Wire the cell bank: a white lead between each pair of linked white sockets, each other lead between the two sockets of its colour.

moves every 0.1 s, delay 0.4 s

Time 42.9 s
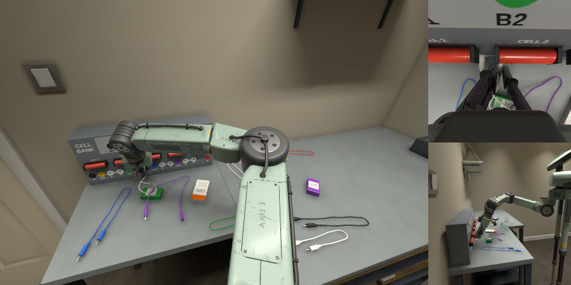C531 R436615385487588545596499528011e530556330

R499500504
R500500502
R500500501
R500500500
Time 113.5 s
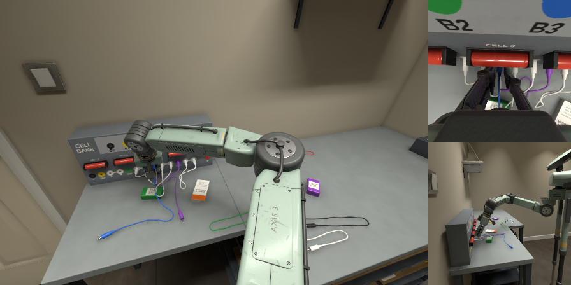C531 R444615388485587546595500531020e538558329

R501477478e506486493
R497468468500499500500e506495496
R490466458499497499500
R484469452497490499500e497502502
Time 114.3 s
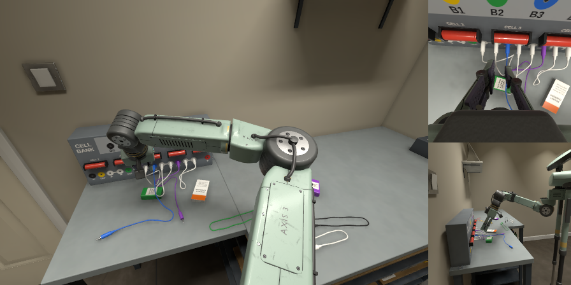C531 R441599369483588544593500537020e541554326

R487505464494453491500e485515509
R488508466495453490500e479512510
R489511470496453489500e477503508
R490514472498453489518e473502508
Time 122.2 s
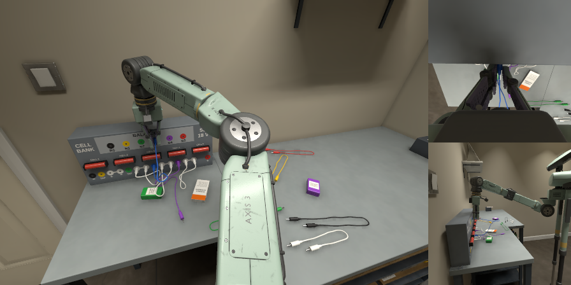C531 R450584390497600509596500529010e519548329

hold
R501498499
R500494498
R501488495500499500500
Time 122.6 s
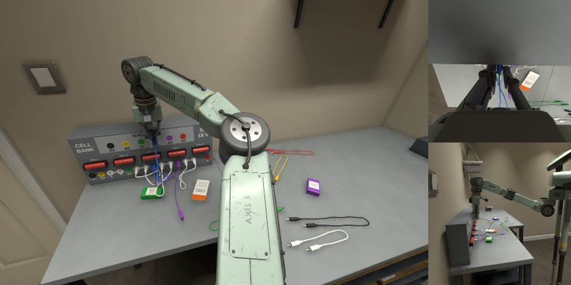C531 R450584390497600510596500529020e519547329

R503482489500494500500
R506481483500487500500
R509489476499476500500e522495494
R510501471499465500500e530502495
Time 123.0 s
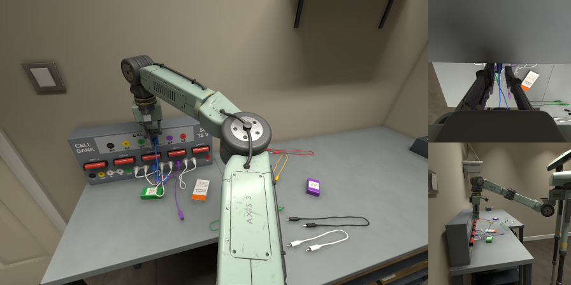C531 R450583390497599510596500529020e519547329

R512507467499458500500e533508496
R513508464499454500500e532513497
R513508463499453500500e530516497
R512508464499454500500e525517498
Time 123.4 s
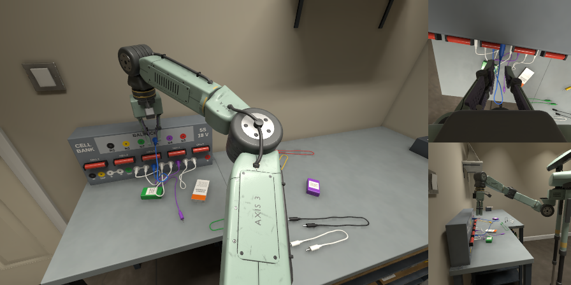C531 R453576381495599509585500552021e528545326

R513508464499453499500e521518499
R513508465499454499500e521511495
R513508464499453499500e521506492
R513508466499453500500e519502491
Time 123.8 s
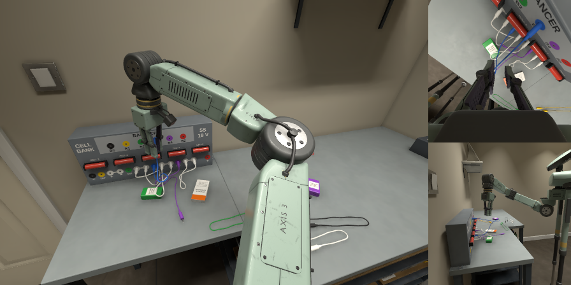C531 R458579368491599505543499590020e538549325

R515512472499452500500e518504492
R517516479499451499500e517502491
R518521489499451499500e515501491
R518524498499452500500e512506495
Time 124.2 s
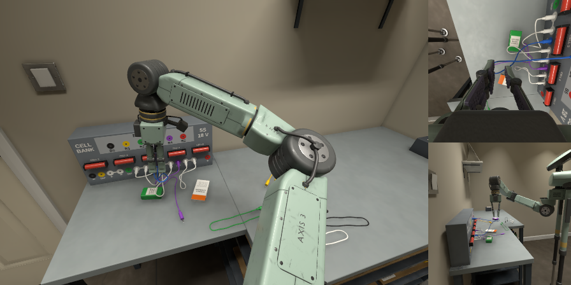C531 R463582353491600499476499597020e548554323

R516526503499450500500e510506496
R513527506500451500518e506508499
R507526507500454500500e501504501
R502525507500457500500e498507504
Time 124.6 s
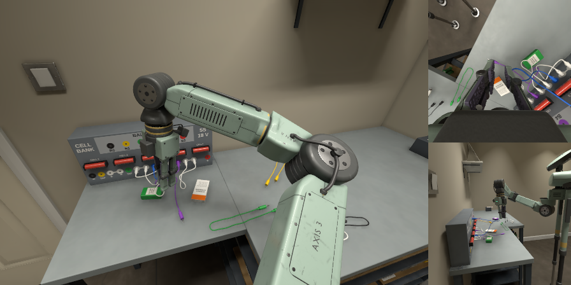C531 R470589344495600493418500558021e555554319

R500523506501467500500e497512506
R499520504501479500500e497514506
R500517502500489500500
R500514501500496500500
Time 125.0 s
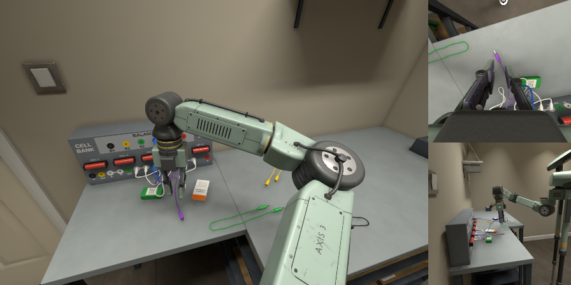C531 R476600346501600491400500491024e558558319

R500508500
hold
hold
hold
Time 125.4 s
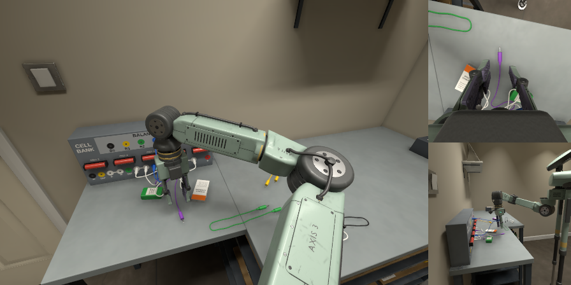C531 R476610348504600492410500456038e557563321

R500506500500501500484
R500514500
R500523500e502510501
R500526500500501500500e504510500
R500523499
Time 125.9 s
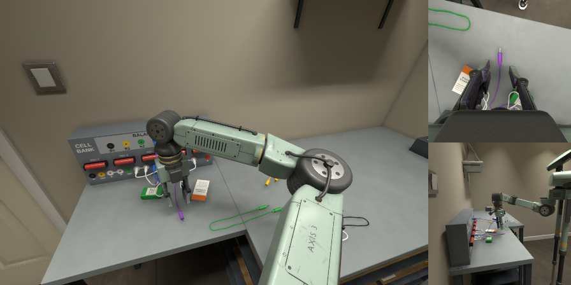C531 R476611348504600492410500456039e557564321

R500517499
R500509500
hold
hold
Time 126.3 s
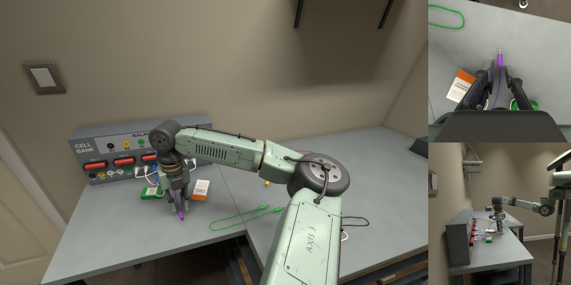C531 R476620348504600492410500457023e558568322

R500500500500500500478
hold
hold
hold
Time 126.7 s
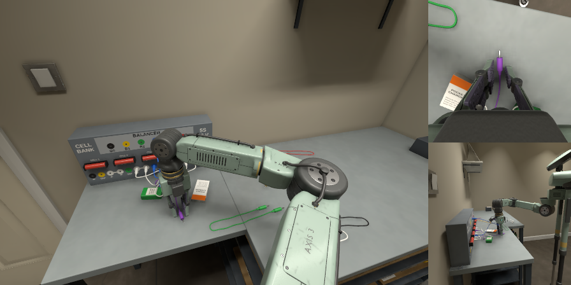C531 R476624348504600492410500457022e558570322

hold
hold
hold
hold
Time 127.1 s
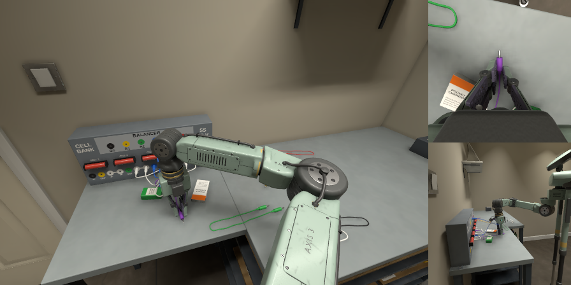C531 R476624348504600492410500457011e558570322

hold
hold
R500494500
R500486500500501500500
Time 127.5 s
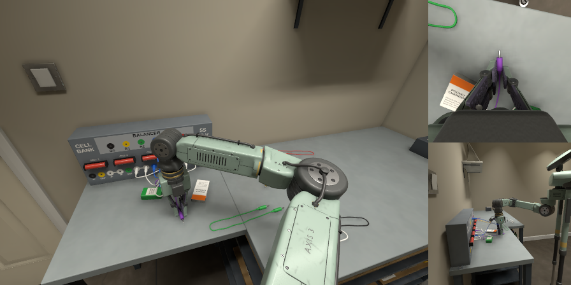C531 R476624348504600492410500457010e558570322

R500475500500505500500
R500468500500512500500e499480496
R500468500500525500500e500476494
R500471500500538500500e502476492
R500474500500545500500e503476490
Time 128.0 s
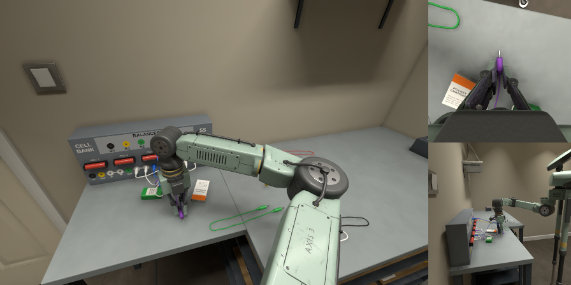C531 R476620347504600492409500458010e558568321

R500474501500548500500e503474488
R498475504500549500500e501474488
R497478508500549500500
R495483515500550501500e497491498
